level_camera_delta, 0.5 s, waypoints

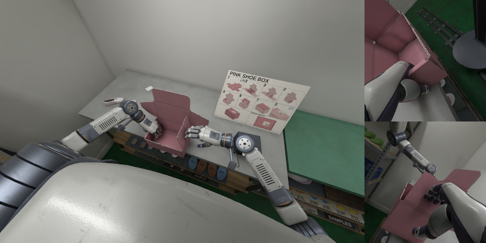R 54 543 257, -56 80 20, -75 -60 29, 71, tips 15 4 125, 21 90 125, 4 90 125, -13 91 122, -28 92 108. L -185 655 351, -8 100 5, -93 -10 36, 5, tips 16 -50 124, 20 -70 125, 5 -69 124, -12 -69 121, -27 -90 109. Base. Head 21 56. Camera 1532, 0 82 57, 100 0 0

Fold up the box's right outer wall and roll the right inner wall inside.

R460530520485499460501t500500500i500501500m500500500r500500500l500500500 L500513498498499501495t502479490i500502499m500505499r500501500l500500500
